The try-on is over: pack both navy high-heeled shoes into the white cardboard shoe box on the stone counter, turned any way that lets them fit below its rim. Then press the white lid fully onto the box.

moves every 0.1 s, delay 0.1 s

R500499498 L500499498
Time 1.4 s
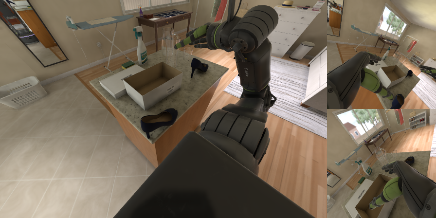C549 R522536367421545542547500588096t515488623i521606624m504606625r487607622l472604602e593576329 L430525287574541554552517416096t515512623i521394624m504394625r487393622l472396602e390580216

R500496498 L500496498
R500489499e500490501 L500489498e500490500
R500481499e500482500 L499482499e500483500
R499477498e500478500 L499478499e500479500
R499479498e500480500 L500480498e500480500
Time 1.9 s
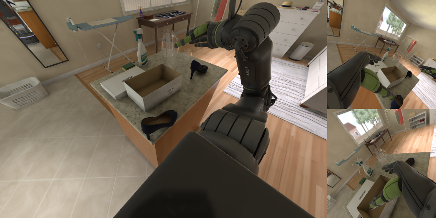C549 R522535367421545542547500588096t515488623i521606624m504606625r487607622l472604602e593577330 L430524287574541554552517416096t515512623i521394624m504394625r487393622l472396602e390581216

R500484498e500485498 L500484498e501485499
R500492499 L500492498e501493498
hold
R500499498
hold
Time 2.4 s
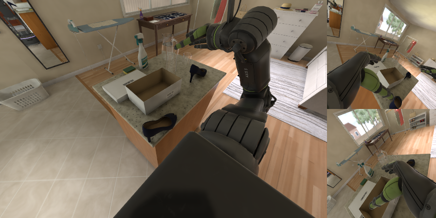C549 R522537367421545542547500588096t515488623i521606624m504606625r487607622l472604602e593577329 L430526287574541554552517416096t515512623i521394624m504394625r487393622l472396602e391581215

hold
R514515500487502500500t500505501i500495501m500494500r500494500l500496502
R527532502474503500500t500512501i500488501m500488500r500488500l500491505e504510490
R531538501469504501500t500508501i500493501m500488500r500488500l500493504e511506483
R528537499469504501500t500505500i500496500m500495500r500495500l501494503e516498480
R522535495469504501500t500503500i500499500r500497500e518491480
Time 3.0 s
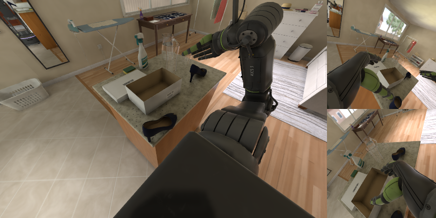C549 R532550368422557526551532580082t515498624i521596626m504594625r488594622l472597606e597579323 L430526287574541554552517416096t515512623i521394624m504394625r487393622l472396602e391580215

R516533492469504501500t500514501i500492501m500498500e519487481
R510531488469503501500t500505501i500499500m500498500e518483482
R506530485470503502500t500513500i500494500m500495500e513485486
R501529482470504503500t500494499i500501499m500499500e507492491
R497529479469504503500e503496496
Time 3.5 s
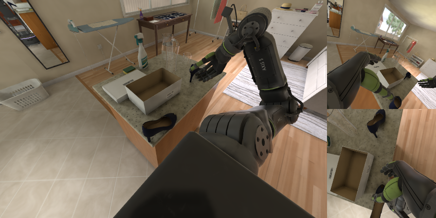C549 R539569361421561496553572545065t515510625i521590626m504591625r488593622l473594607e605573314 L430525287574541554552517416096t515512623i521394624m504394625r487393622l472396602e390580216

R493529476469505503500t500492499
R490529472470506504500m500501500
R486529469471508505500
R484530466472510506500
R483531463474513508500
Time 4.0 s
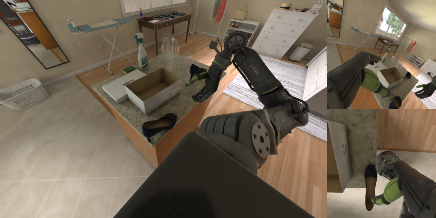C549 R533585346414545475549587491075t515502624i521592625m504592625r488593622l473594607e607575308 L430525287574541554552517416096t515512623i521394624m504394625r487393622l472396602e390580215

R482533462476515510500
R483534462479518511500
R484534462482520513500e491543438
R485534464486522515500e481547425
R484533467489523516500
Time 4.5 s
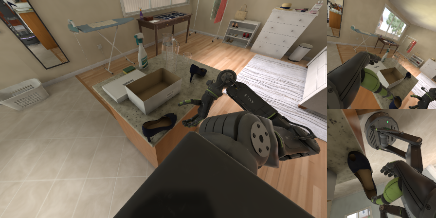C549 R523602327402517492518581444075t515502624i521592625m504592625r488593622l473594607e604594278 L430525287574541554552517416096t515512623i521394624m504394625r487393622l472396602e390580215

R486531470492524516500
R488528474494522516500e466511421
R493517484496514510500e479500453
R498506495
hold
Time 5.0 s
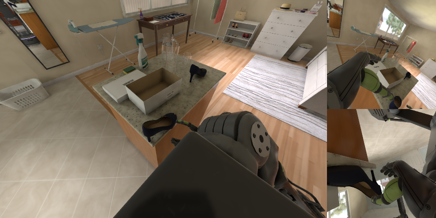C549 R518614317404492526476573435075t515502624i521592625m504592625r488593622l473594607e592599248 L430525287574541554552517416096t515512623i521394624m504394625r487393622l472396602e391580217

hold
R500499500
hold
R491500502t500506500i500494500m500495500r500495500l500496502
R474503509
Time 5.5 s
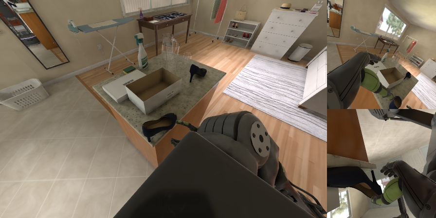C549 R516615317404493526477573435073t515503624i521591625m504591625r488591622l473593608e592600249 L430526287574541554552517416096t515512623i521394624m504394625r487393622l472396602e390580216

R464504513500499500500t500506500i500494500m500495500r500495500
R464503513t500506500i500494500m500495500r500495500l500494501
R468502510t500505500i500495500m500495500r500495500
R473500507500500500500t500505500i500495500m500495500r500495500l500495500
R482498504t500504500i500495500m500495500r500495500l500497500
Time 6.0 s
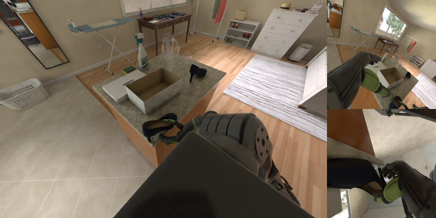C549 R500616323404493525477573435056t515511624i521582625m504583625r488584622l473585610e587610262 L430526287574541554552517416096t515512623i521394624m504394625r487393622l472396602e391580216

R492498502t500504500i500495500m500495500r500495500l500497500
Rt500504500i500495500m500495500r500495500l500496500
Rt500504500i500495500m500495500r500495500
Rt500504500i500495500m500495500r500495500l500497500
Rt500503500i500495500m500495500r500495500l500497500
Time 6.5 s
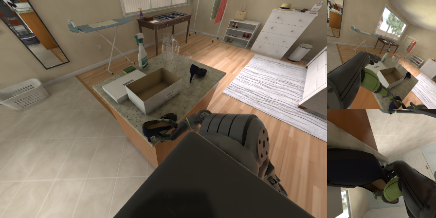C549 R496616324404493525477573435042t515517624i521574625m504575625r488576622l473579610e587611264 L430526287574541554552517416096t515512623i521394624m504394625r487393622l472396602e391580216

Rt500504500i500495500m500495500r500495500l500497500
Ri500495500m500495500r500495500l500497500
Rt500504500i500495500m500495500r500495500l500496500
Rt500504500i500495500m500495500r500495500
Rt500504500i500495500m500495500r500495500l500496500
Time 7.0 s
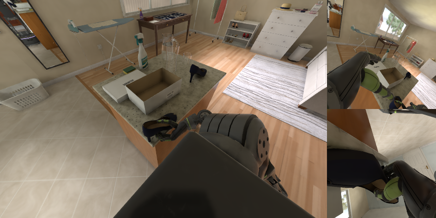C549 R497616324404493525477573435029t515523624i521566625m504567625r488568622l473574610e587611264 L430526287574541554552517416096t515512623i521394624m504394625r487393622l472396602e391580216

Rt500504500i500495500m500495500r500495500l500496500
Rt500504500i500495500m500495500r500500499l500496500
Rt500504500i500495500m500495500r500501499l500495500
Rt500504500i500495500m500495500l500495500
Rt500504500i500495500m500499500l500500499
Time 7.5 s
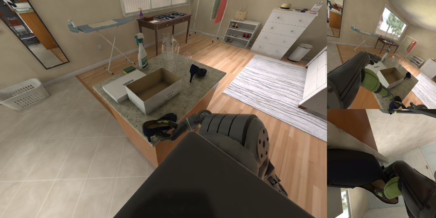C549 R497616324404493525477573435015t515529624i521558625m504560626r488566621l472568610e587611264 L430526287574541554552517416096t515512623i521394624m504394625r487393622l472396602e391580216

Rt500504500i500495500
Rt500504500i500494500
Rt499504500i500499499l500501500
R500499499t499504500i500500499
Rt500504500
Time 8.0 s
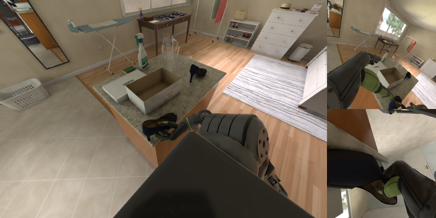C549 R497616324404493525477573435007t515535624i521555626m504560626r488566621l472569609e587611263 L430526287574541554552517416096t515512623i521394624m504394625r487393622l472396602e391580216

Rt500501500i500498499m500499499r500501500
Rt501510496i499491497m500495498r500499500
Rt502522491i499486495m500492497r500498500l500499500
Rt504529486i498482492m500490496r500497499
Rt503524489i499484493m500492496r500497499l500499500
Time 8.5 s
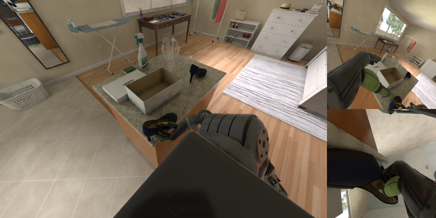C549 R497616324403493525478573435002t515539623i522553625m504559625r488566621l472569609e587611264 L430526287574541554552517416096t515512623i521394624m504394625r487393622l472396602e391580216

Rt502518493i496488495m501493497
R501499499i492489495r500498500
Rt503518492
Rt505519492i497486494m500492497l500499500
Rt506522490i499484493r501497499
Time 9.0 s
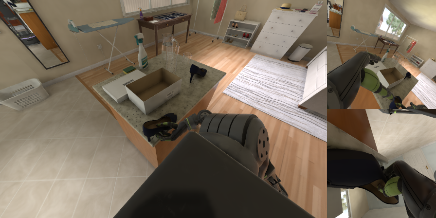C549 R497616323403493525478573435001t513539623i520553625m505558625r487565621l472568609e587611263 L430526287574541554552517416096t515512623i521394624m504394625r487393622l472396602e391580216

Rt507525488i499483492m500491496
R500496501t507526487i497482491r500496499l501499500
R498484509499500501500t505523489i494484492r500497499
R497470517498500503500t505517493i495487494m500493497r500498500
R498459522494499506500
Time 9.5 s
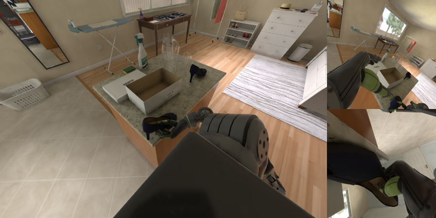C549 R496610327404492525476571434001t513540623i518554626m504557625r488562621l473567609e587612270 L430526287574541554552517416096t515512623i521394624m504394625r487393622l472396602e391580216

R500454523489499509500t507519492i501483493r500499500
R503450525484500511500t505523490i499481491r500498500l500499500
R506447526481501511500t506525488i499479490m500494497r500498499
R506448528479501510500r500498500
R504451531478502508500r500498500l500499500
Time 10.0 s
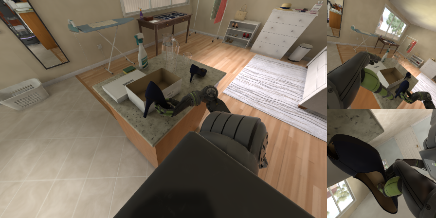C549 R498580343406484530466538414000t515540623i521555626m504556625r488560621l473566609e588611292 L430526287574541554552517416096t515512623i521394624m504394625r487393622l472396602e391580216

R499456535477504505500
R494460538477506503500
R488466540477508503500r500498499l500499500
R483472541477509503500
R479478540478510504500
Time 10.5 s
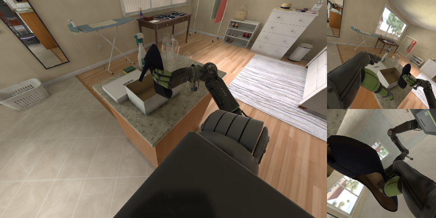C549 R493564363410495544456501410000t515540623i521555626m504556625r488559620l473565609e588601315 L430526287574541554552517416096t515512623i521394624m504394625r487393622l472396602e391580215

R477483538479511504500
R476489535480512505500
R475494533480512507500
R476498529480512508500
R478500526480512508500
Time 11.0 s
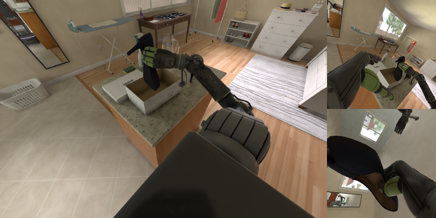C549 R481559383421508561441462429000t515540623i521554626m504557625r488559620l473564609e584593328 L430526287574541554552517416096t515512623i521394624m504394625r487393622l472396602e391580215

R481502522480512508500
R483504520480512509500
R485506518481511509500t505524489i498478489l500499500
R486507516481511509500
R489507514480511509500
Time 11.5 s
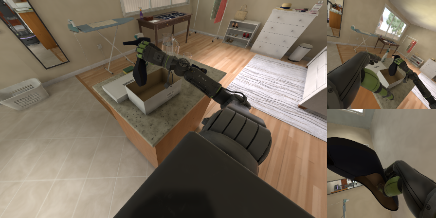C549 R472562396433522571438430463000t515540623i521554626m504557625r488559621l472564609e581587334 L430526287574541554552517416096t515512623i521394624m504394625r487393622l472396602e391580215

R491508512480512509500
R494510510480512508500
R497511509480512506500
R500512509480512505500
R502512509480513505500
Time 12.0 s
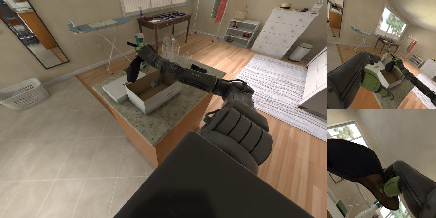C549 R470569405446544572447416511000t514540623i521554626m504557625r488560621l472564609e581575341 L430526287574541554552517416096t515512623i521394624m504394625r487393622l472396602e391580215

R504512508480514504500
R506512507481514502500
R509513506481515500500
R511513505481516499500
R513512504482516497500
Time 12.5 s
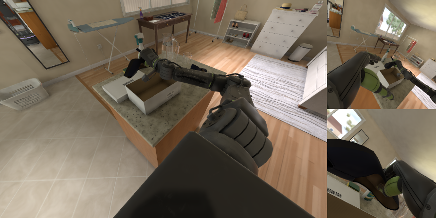C549 R475578409465568564458427554000t514540623i521554626m504557625r488560621l472564609e577573344 L430526287574541554552517416096t515512623i521394624m504394625r487393622l472396602e391580215

R515512503483517496500
R516511502484518495500
R517510501485518493500e482504508
R518509500486519492500e480505508
R519508499487520492500e477506508
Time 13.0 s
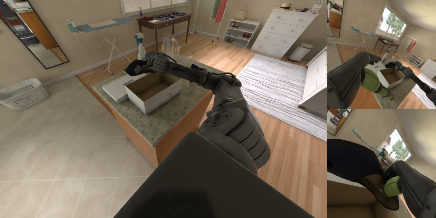C549 R484585411491586551473449582000t514540623i521554626m504557625r488560621l472564609e568575348 L430525287574541554552517416096t515512623i521394624m504394625r487393622l472396602e391580215

R519507497489520491500
R520507497490520490500
R520506497490520489500
R519505497491519490500
R512502497495512494500
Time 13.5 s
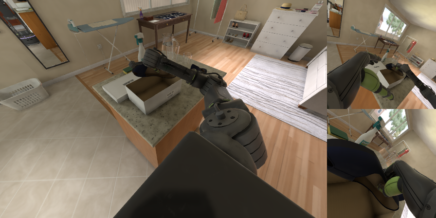C549 R496591410523593530498470595000t514540623i521554626m504557625r488560621l472564609e556577351 L430525287574541554552517416096t515512623i521394624m504394625r487393622l472396602e391580215

R504500498498505498500t506524489m501495498r500497499l500499500
hold
R500497499
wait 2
R500497498
hold
R500497498
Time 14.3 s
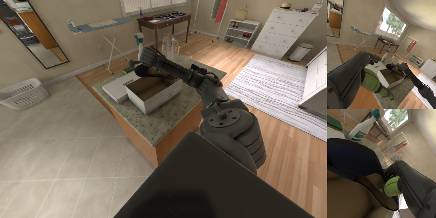C549 R497591409526593527502472596001t515540623i521554626m505557625r488559620l472563609e555577352 L430525287574541554552517416096t515512623i521394624m504394625r487393622l472396602e391580215

R500497498
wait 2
R500502499498493501500
R500506499496487501500
R501511498495487501500
R501517498496490501500
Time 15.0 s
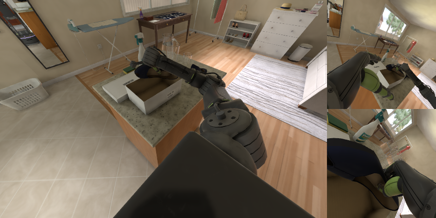C549 R497593409522594526490475596001t515540623i521554626m505557625r488559620l472563609e560577350 L430525287574541554552517416096t515512623i521394624m504394625r487393622l472396602e391580215

R501524500498493501500
R500528501499496500500t506523490i498478489l500499500
R500529503
R499529504e500507497
R499526504
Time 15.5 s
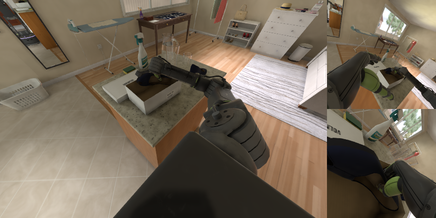C549 R497608411520595525482479596001t515539623i521554626m505556625r488559620l472563609e563580348 L430525287574541554552517416096t515512623i521394624m504394625r487393622l472396602e391580215

R500522503
R500520502
R500517502
R500509501
hold
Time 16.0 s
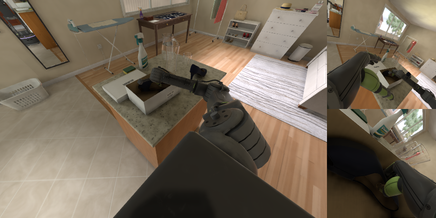C549 R497621413520595525482479596001t515539623i521554626m505556625r488559620l472563609e563583347 L430526287574541554552517416096t515512623i521394624m504394625r487393622l472396602e391580215

Rm500496499r500497499l501499500
hold
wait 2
R500499498t503512496i499488495m500498499r500498499l500499500
Rt500501500i500499500m500500499r501500500l500501500
Rt500498500i500502500m500502500r500502500l500502500
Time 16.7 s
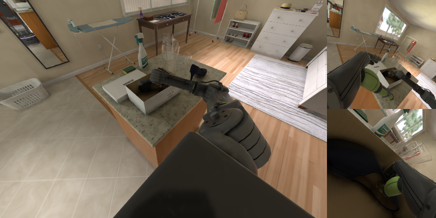C549 R497621413520595525482479596002t515538623i521554626m505557625r488559620l473563609e563584347 L430526287574541554552517416096t515512623i521394624m504394625r487393622l472396602e391580215

Rt500496500i500504500m500504500r500504500l500503500
Rt501489500i500512499m500508500r500508500l500510500
Rt500485500i500512498m500512500r500514501l500510500
Rt500490500i500512499r500509501l500506500
Rt500495500i500506500r500502501l500501500
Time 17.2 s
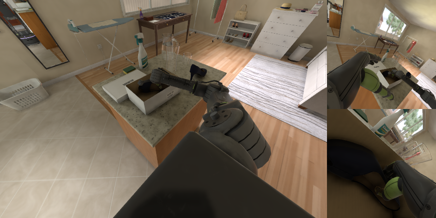C549 R497621413520595525482479596031t515524623i521570624m505570625r488573621l473574609e563584347 L430526287574541554552517416096t515512623i521394624m504394625r487393622l472396602e391580215

Rt500499501i500502501
hold
hold
hold
R498483496t500494500i500506500m499506500r500506500l500506500
R496467494t500482500i500518500m500516500r500513501l500517500
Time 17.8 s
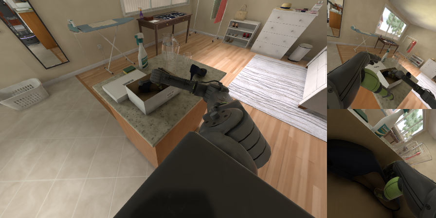C549 R496619413520595525482479596035t515522624i521572625m504572625r488572622l473575609e562583347 L430526287574541554552517416096t515512623i521394624m504394625r487393622l472396602e391580215

R496456494t500479500i500521500m500517501r500520500l500517499
R499453496499501501500m500515500r500514500
R506454498496503504500r500509499l500505498
R513459500493506507500e502482506
R521469503487508513500
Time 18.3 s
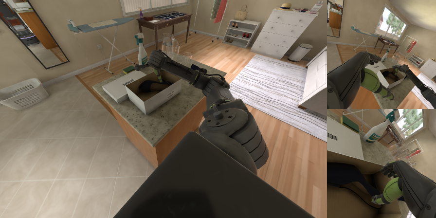C549 R498596412515597519487483598076t515501624i521592625m504592625r488592622l473592608e562576350 L430526287574541554552517416096t515512623i521394624m504394625r487393622l472396602e391580215

R528477505483508519500
R532482508481505523500
R535484512482501526500
R540484517486499527500
R545484520492499525500
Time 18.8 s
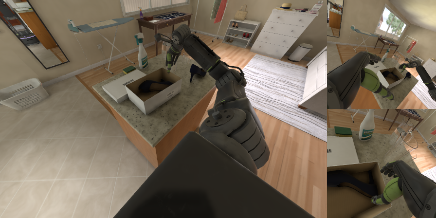C549 R514586417474596487494512599076t515501624i521592625m504593625r488593622l473592608e576567346 L430525287574541554552517416096t515512623i521394624m504394625r487393622l472396602e391580215

R550484522499498519500
R552484522506497513500e519494488
R554486521512496508500e510510491
R556491519516495503500
R558496515519495501500
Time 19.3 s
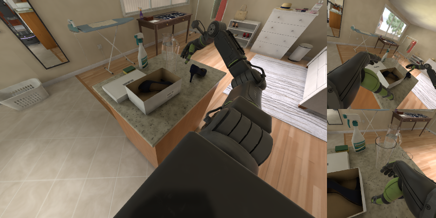C549 R545578431453589499484493598076t515501624i521592625m504593625r488593622l473592608e585567340 L430525287574541554552517416096t515512623i521394624m504394625r487393622l472396602e390580215

R559502511521497501500
R557512505523501503500
R553521499525504505500
R545531493526509509500
R537537488527513512500
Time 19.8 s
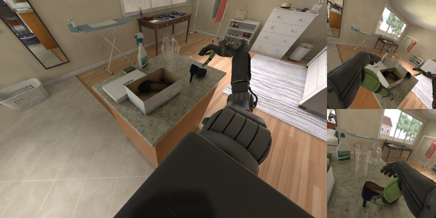C549 R572586434447577536493453588076t515501624i521592625m504593625r488593622l473592608e583592329 L430525287574541554552517416096t515512623i521394624m504394625r487393622l472396602e390580215

R528542484526515514500
R520541483524515515500
R510527489516510510500
R501510496506504504500
hold
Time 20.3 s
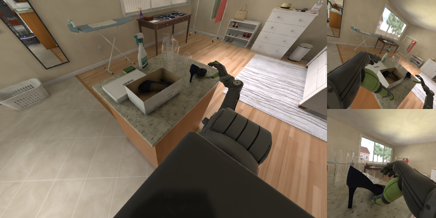C549 R583602430446548569521428566076t515501624i521592625m504593625r488593622l473592608e568613318 L429525287574541554552517416096t515512623i521394624m504394625r487393622l472396602e390580215

hold
hold
hold
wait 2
R499498498
hold
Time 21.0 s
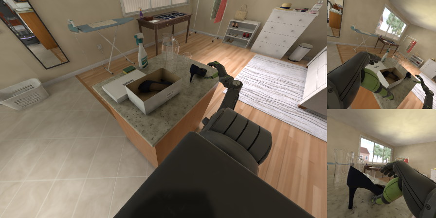C549 R582602430446548569521428566076t515501624i521592625m504593625r488593622l473592608e567613318 L430525287574541554552517416096t515512623i521394624m504394625r487393622l472396602e390580215

hold
R500498499
R496501503t500505500i500495500m500495500r500495500l499494501
R488508513501500501500l499494501
R483514520i500495500m500495500r500495500l500496500
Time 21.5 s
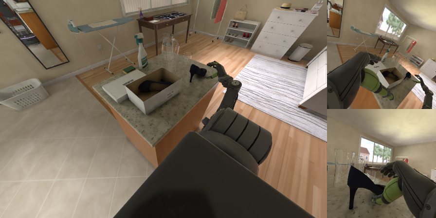C549 R579604434446547569522428566068t515505624i521588625m504588625r488588622l473583611e566612320 L430525287574541554552517416096t515512623i521394624m504394625r487393622l472396602e390580215

R482515522500501501500t500504500i500495500m500495500r500495500l500501499
R482513520t500504500i500495500m500495500r500495500l499503498
R484512517t500504500i500495500m500495500r500495500l499506498
R487510514t500504500i500495500m500495500r500495500l499508498
R489508512t500504500i500495500m500495500r500495500
